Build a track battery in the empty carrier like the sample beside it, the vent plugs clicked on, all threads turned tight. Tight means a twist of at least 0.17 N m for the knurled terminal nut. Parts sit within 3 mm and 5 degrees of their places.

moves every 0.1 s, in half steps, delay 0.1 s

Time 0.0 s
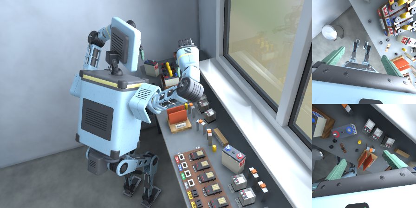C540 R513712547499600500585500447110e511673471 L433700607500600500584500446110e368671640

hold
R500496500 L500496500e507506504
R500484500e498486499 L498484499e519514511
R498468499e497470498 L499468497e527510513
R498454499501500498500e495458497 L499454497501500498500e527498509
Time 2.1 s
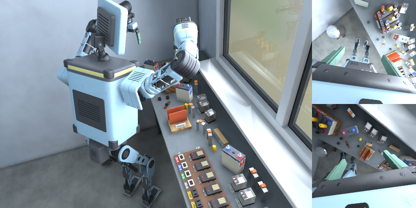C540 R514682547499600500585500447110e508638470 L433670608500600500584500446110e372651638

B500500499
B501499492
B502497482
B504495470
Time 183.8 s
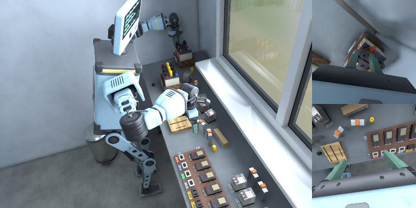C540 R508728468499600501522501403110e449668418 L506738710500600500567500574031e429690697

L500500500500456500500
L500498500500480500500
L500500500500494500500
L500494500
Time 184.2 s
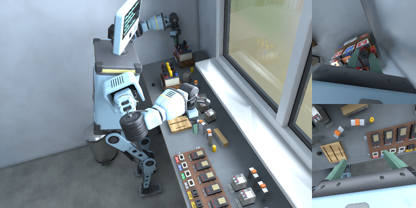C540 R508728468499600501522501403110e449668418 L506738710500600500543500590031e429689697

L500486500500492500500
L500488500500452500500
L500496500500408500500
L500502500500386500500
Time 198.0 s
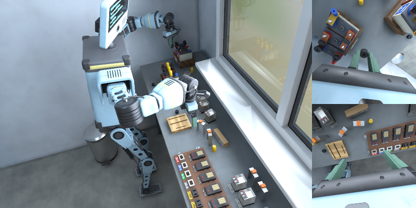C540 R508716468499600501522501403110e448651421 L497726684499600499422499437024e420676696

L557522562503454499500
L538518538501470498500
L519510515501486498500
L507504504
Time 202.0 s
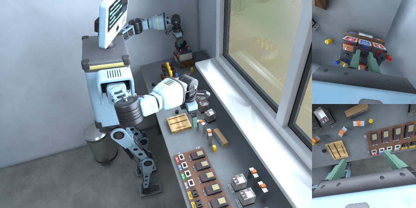C540 R508716468499600501522501403110e448650421 L509736696500600500497500600023e432680690

L500502500498614499500e499494502
L501502498498614499500
L501502498500614500500
L501502498500614500500
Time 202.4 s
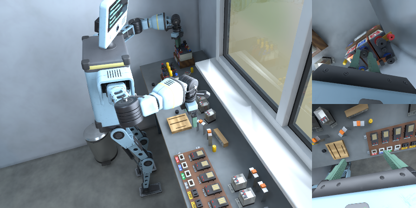C540 R508716468499600501522501403110e448650421 L509736696500600499574500568023e432679691

L500502500500614500500
L500502500500614500500
L500504500500618500500
L500504500500618500500
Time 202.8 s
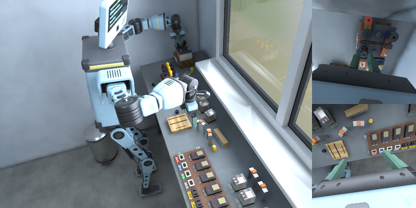C540 R508716468499600501522501403110e448650421 L509736696500600500599500489023e431679691

L500504500500620500500
L500504500499620502500
L500504500499618502500e503494499
L500504500500606500510
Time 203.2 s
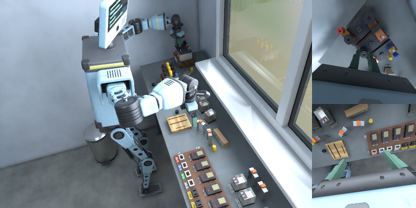C540 R508716468499600501522501403110e448650421 L509736696500600500554500416023e432679690

L500504500500562500508
hold
L500498500500502500500
L500498500500486500500
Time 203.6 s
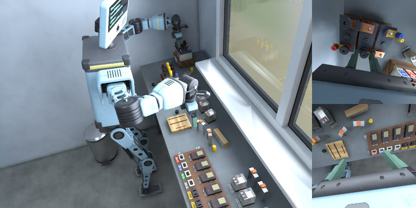C540 R509716468499600501522501403110e448650421 L509737696500600500519500402031e432679691

L500498500500444500500
L500498500500404500500
L500498500500390500500
L500500500500388500500
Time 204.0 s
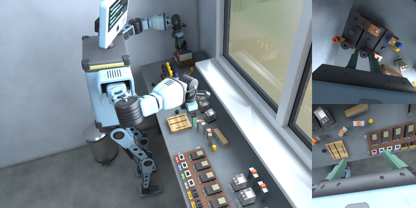C540 R509716468499600501522501403110e448650421 L509736696500600500562500422031e431679691

L500502500500386500500
L500502500500386500500
L500500500500386500500
L500500500500386500500e500494500
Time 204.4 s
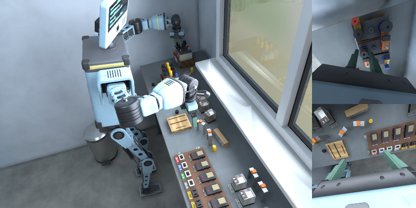C540 R508716468499600501522501403110e448650421 L509736696500600500600500495031e431680691

L500500500500388500500
L502500501500386500500
L500500500500386500500
L500500500500386500500
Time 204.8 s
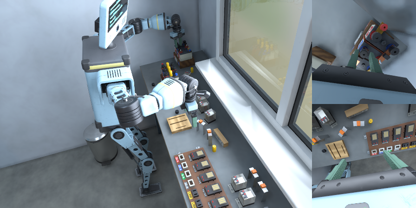C540 R508716468499600501522501403110e448650421 L509736696500600499570500572031e432679691

L500500500500388500500
L500502500500386500500
L501500498500386500500
L500500500500386500500e499494502
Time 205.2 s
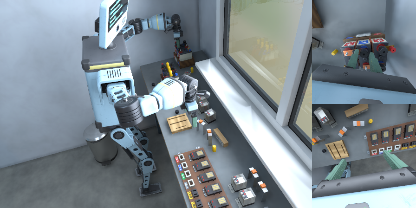C540 R508716468499600501522501403110e448650421 L509736696500600499504501600031e431680691

L500500500500388500500
L500500500500386500500
L500498500500386500500
L500500500500386500500
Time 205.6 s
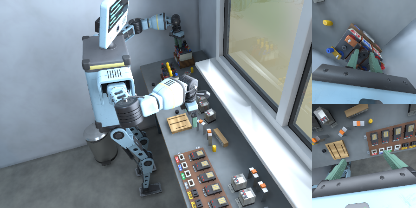C540 R508716468499600501522501403110e448651420 L509736696501600500420501561031e431679691

L500502500500388500500
L500502500500388500500
L500500500500388500500
L500500500499386502500e504494498
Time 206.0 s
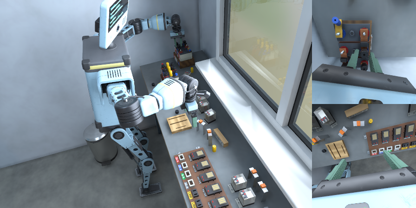C540 R508716468499600501522501403110e448651421 L509736696501600500402501481031e431680691

L500500500499386502500
L500498500500402500469
L500500500500442500500
hold
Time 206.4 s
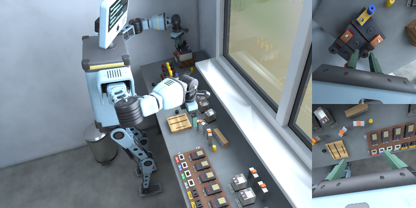C540 R509716468499600501522501403110e448650421 L509736696500600500441500419024e432679691

hold
hold
hold
L500500500500546500500
L500500500500594500500
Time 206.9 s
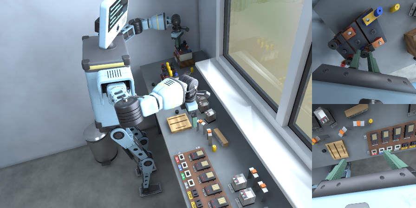C540 R508716468499600501522501403110e448650421 L509736696500600500444500417022e432679691

L500500500500612500500
L499500502500612500500
L500500500500614500500
L502500501500614500500
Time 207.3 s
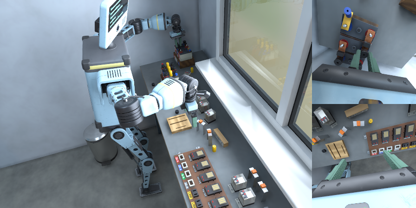C540 R508716468499600501522501403110e448650421 L509736696500600500401500489022e431680691

L502502501500614500500
L502502501500614500500e500494500
L502502501500614500500
L502502501500612500500
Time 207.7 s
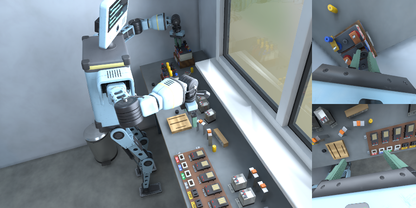C540 R508716468499600501522501403110e448651421 L509736696500600500426500567022e431679691

L502502501500614500500
L502502501500614500500
L503502499500612500500
L503502499500614500500
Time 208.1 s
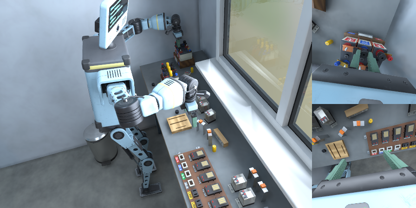C540 R508716468499600501522501403110e448651421 L508736696500600500501500600022e431679691

L503502499500614500500
L503502499500614500500
L503502499500614500500e501494498
L501502498500614500500
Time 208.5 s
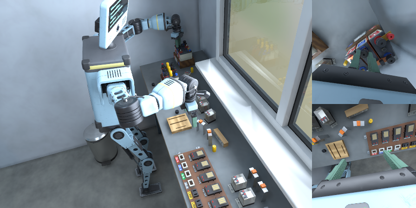C540 R508716468499600501522501403110e448651421 L509736696500600500576500566022e431679691

L501502498500614500500
L501502498500614500500
L501502498500612500500
L501502498500614500500
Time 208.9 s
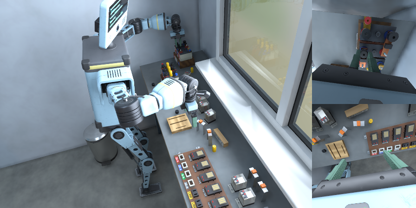C540 R508716468499600501522501403110e448650421 L509736696500600500599500487022e431679691

L501502498500614500500
L501502498500612500500
L501502498500614500500
L500502500500606500510
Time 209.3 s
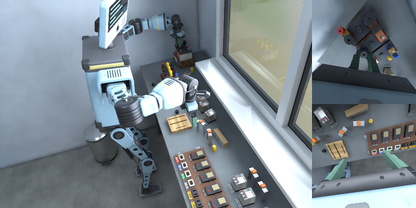C540 R508716468499600501522501403110e448650421 L509736696500600500565500424022e432680690

L498502499500566500509
L500500500500526500500
hold
L500498500500492500500
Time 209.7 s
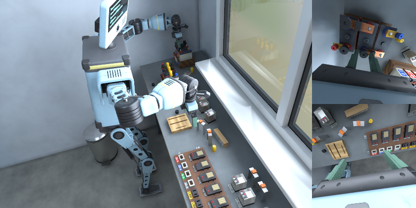C540 R508716468499600501522501403110e448650421 L509737696500600500518500402031e432680690

L500500500500452500500e500492500
L500500500500410500500
L500500500500390500500
L500500500500386500500
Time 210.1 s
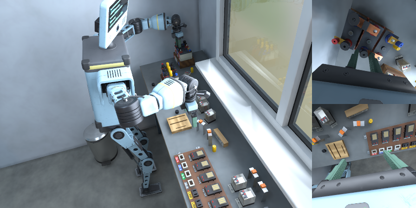C540 R508716468499600501522501403110e448650421 L509736696500600500559500419031e432679690

L500500500500388500500
L500500500500386500500
L500502500500386500500
L500502500500386500500
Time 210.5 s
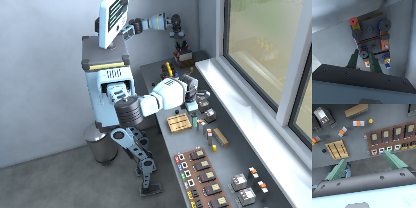C540 R508716468499600501522501403110e448650421 L509736696500600500600500491031e432680690

L500500500500386500500e500494500
L500498500500386500500
L500498500500386500500
L500502500500388500500
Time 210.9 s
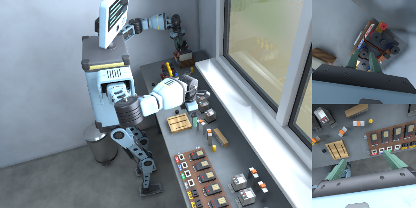C540 R508716468499600501522501403110e448650421 L509736696500600499572500569031e432679690

L500502500500388500500
L500500500500386500500
L500500500500388500500
L500500500500388500500
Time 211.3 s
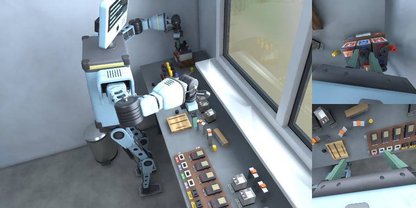C540 R509716468499600501522501403110e448650421 L509736696500600499497501600031e432680690

L500500500500386500500e499494502
L500500500500388500500
L500500500500386500500
L499498502500386500500
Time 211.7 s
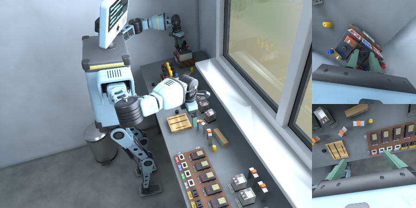C540 R508716468499600501522501403110e448651421 L509737696500600499423501564031e431679691

L499500502500386500500
L500500500500386500500
L501500498500386500500
L500500500500388500500
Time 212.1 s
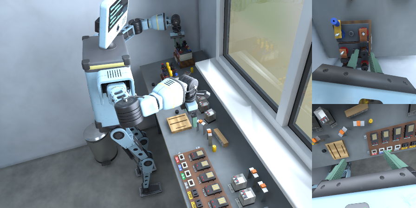C540 R508716468499600501522501403110e448651421 L509736696501600500400501495031e431680691

L500502500500388500500
L500500500500396500469e503494499
L500500500500432500500
hold
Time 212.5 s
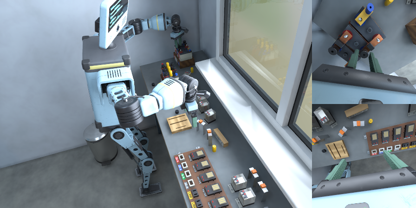C540 R508716468499600501522501403110e448650421 L509737696500600500440500420024e431679691

hold
hold
hold
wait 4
L499498502500546500500
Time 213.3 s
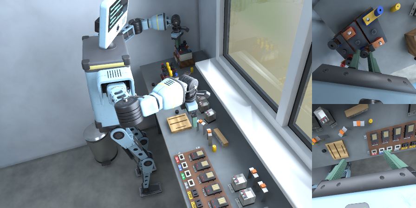C540 R508716468499600501522501403110e448650421 L509737696500600500444500417024e431679691

L499498502500594500500
L500498500500612500500
L500498500500612500500
L502498501500612500500
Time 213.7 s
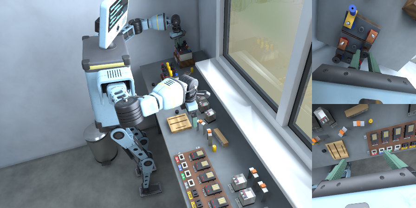C540 R509716468499600501522501403110e448650421 L509737696501600500402501479024e431680691

L502498501500614500500
L500498500500614500500
L500498500500614500500
L500498500500614500500e501492498
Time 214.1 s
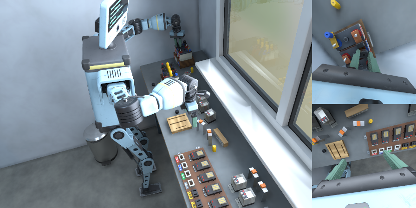C540 R509716468499600501522501403110e448650421 L509737696501600499419501559024e431680691

L500498500500614500500
L502498501500612500500
L500498500500614500500
L500498500501614498500
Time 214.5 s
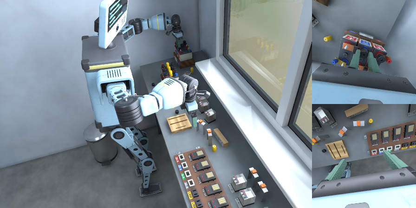C540 R508716468499600501522501403110e448650421 L509737696500600499490501600024e431679690

L500498500500614500500
L500498500500612500500
L500498500500614500500
L500498500500614500500
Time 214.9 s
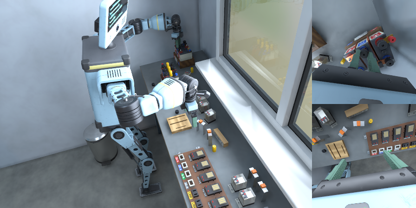C540 R509716468499600501522501403110e448650421 L509737696500600499568501573024e432680690

L500498500500614500500
L500498500500614500500
L500498500500612500500e501492503
L500498500500612500500
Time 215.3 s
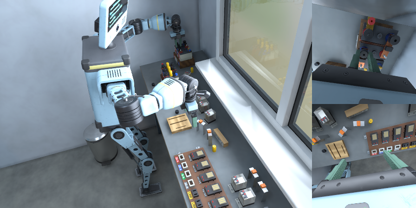C540 R509716468499600501522501403110e448650421 L509737696500600500600500497024e432679690

L500498500500614500500
L500498500500614500500
L500498500500614500500
L500498500500614500500
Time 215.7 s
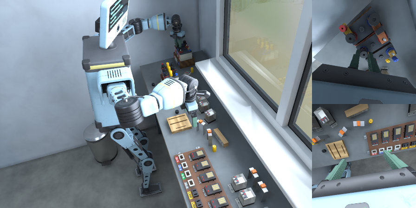C540 R508716468499600501522501403110e448651420 L509737696500600500564500423024e432679691

L500498500500606500510
L500498500500566500507
L500500500499524502500
hold
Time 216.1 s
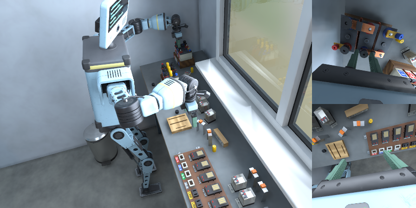C540 R508716468499600501522501403110e448651421 L509736696500600500518500402031e432679691

L500502500500492500500
L500500500500452500500
L500500500500410500500
L500500500500390500500e500494500
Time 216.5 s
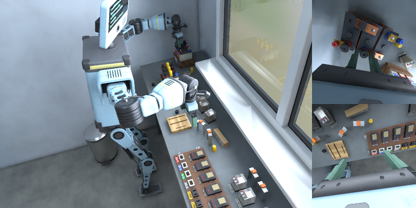C540 R508716468499600501522501403110e448651421 L509737696500600500550500414031e432680691

L500500500500386500500
L500498500500384500500
L498500499500384500500
L500500500500386500500
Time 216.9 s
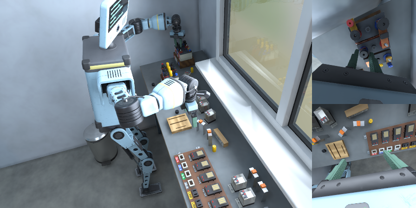C540 R508716468499600501522501403110e448651421 L509737696500600499596500472031e432679691

L500500500500386500500
L500500500500386500500
L500500500500384500500
L500500500500386500500e500494500
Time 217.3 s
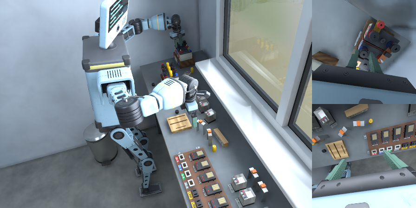C540 R509716468499600501522501403110e448651421 L509737696500600499584500554031e432680691

L500500500500386500500
L500498500500386500500
L500502500500384500500
L500500500502384501500
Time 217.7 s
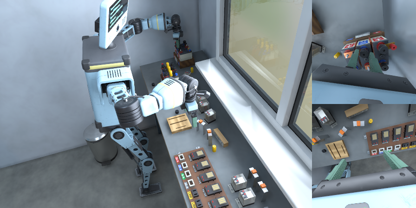C540 R509716468499600501522501403110e448650421 L509737696501600499504501600031e431679691

L500500500502386501500
L500500500500386500500
L500500500500384500500
L500500500500384500500e500494500
